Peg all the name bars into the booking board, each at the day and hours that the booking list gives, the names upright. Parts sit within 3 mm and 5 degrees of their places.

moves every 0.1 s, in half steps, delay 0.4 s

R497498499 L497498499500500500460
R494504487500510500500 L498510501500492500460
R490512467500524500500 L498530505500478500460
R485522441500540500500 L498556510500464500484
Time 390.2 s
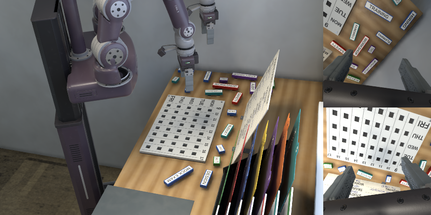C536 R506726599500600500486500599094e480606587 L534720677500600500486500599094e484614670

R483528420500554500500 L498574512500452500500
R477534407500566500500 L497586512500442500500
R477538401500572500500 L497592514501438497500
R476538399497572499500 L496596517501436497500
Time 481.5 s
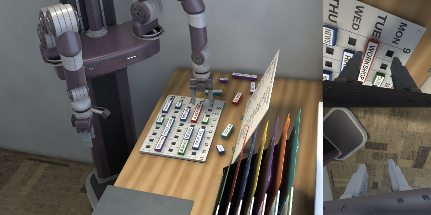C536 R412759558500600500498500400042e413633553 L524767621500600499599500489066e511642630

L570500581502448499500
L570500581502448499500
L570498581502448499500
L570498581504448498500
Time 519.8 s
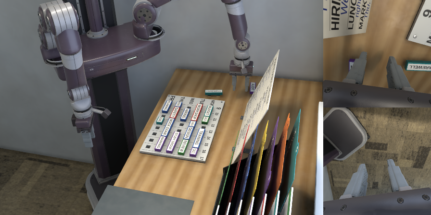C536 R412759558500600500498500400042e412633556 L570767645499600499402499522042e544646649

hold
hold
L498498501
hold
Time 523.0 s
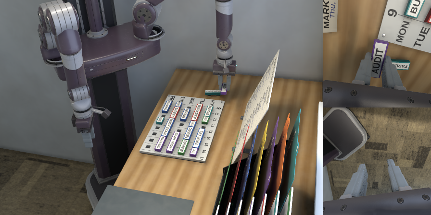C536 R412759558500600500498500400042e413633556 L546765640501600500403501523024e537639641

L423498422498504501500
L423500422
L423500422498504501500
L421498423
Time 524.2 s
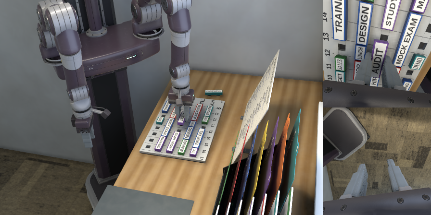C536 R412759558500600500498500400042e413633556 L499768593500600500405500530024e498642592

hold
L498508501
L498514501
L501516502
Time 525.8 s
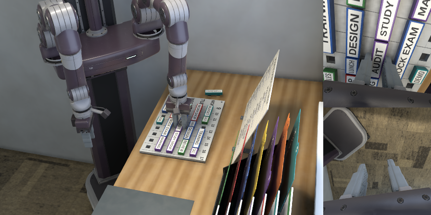C536 R412759558500600500498500400042e413633556 L498775592500600500405500530024e499648590

hold
L501500502
L502492504
L502472506
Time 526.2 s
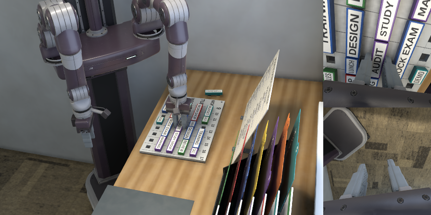C536 R412759558500600500498500400042e413633556 L498775592500600500404500530035e498648590

L508460514500506500500
L519462533500520500500
L535472557500536500507
L551486578500550500500
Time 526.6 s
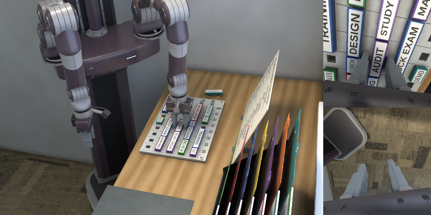C536 R412759558500600500498500400042e413633556 L498774592500600500404500530035e498648590

L559496592502558499500
L564500597502562499500
L564500599502562499500
L562500597502562499500
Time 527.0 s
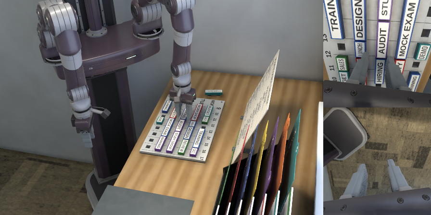C536 R412759558500600500498500400042e412633556 L504767600500600499412501547042e504640596

L562498597502562499500
L562498597502564499500
L562500593501562497500
L557500586501558497500
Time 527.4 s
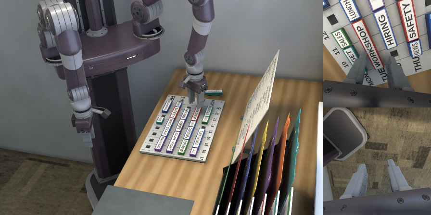C536 R412759558500600500498500400042e412633556 L519767623500600499446501584042e527641618

L548502575502552499500
L535506555504542498500
L521506534504528498500
L509504516
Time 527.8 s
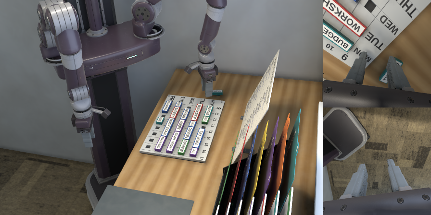C536 R412759558500600500498500400042e412633556 L531767640500600498482501598042e536640637

hold
L498498501
L498498501500500500500
hold
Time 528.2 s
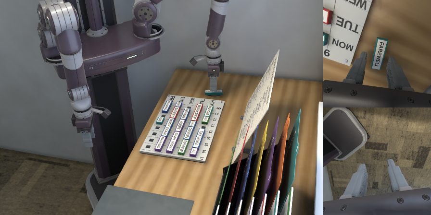C536 R412759558500600500498500400042e412633556 L537768651500600500509500600042e539641650

hold
L497520503
L495540504
L497538503
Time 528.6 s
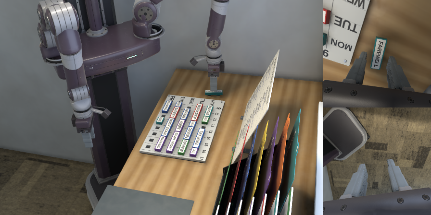C536 R412759558500600500498500400042e413633556 L538768651500600500509500600042e539641651

L499524503499500498460
L498510501499500498460
L496502500500500500466
L496500502
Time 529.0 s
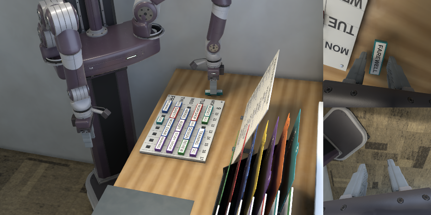C536 R412759558500600500498500400042e413633556 L537774651499600500509500600042e541646651

L496496502
L496478500
L493458494500502500500
L478450479500514500500
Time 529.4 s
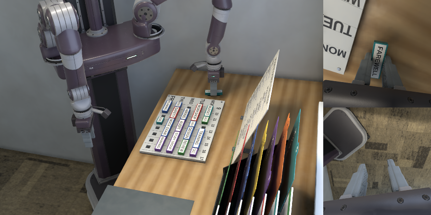C536 R412759558500600500498500400042e413633556 L537776651500600500509500600024e542649651

L461456460500526500500
L445470439500538500500
L434484424500548500500
L427492418498552501500
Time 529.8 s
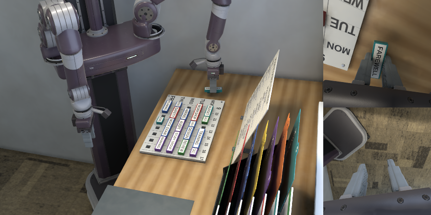C536 R412759558500600500498500400042e413633556 L537771650500600500511500599024e540645650

L426496419496552502500
L426498419496552502500
Re498500501 L426500421498552501500e431504390
L428500420498552501500
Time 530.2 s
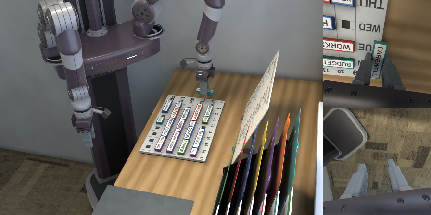C536 R412759558500600500498500400042e413633556 L525766636500600501540499592024e534639635

L429498417498552501500
L427498418497552503500
L427500418497552503500
L428500420499552503500
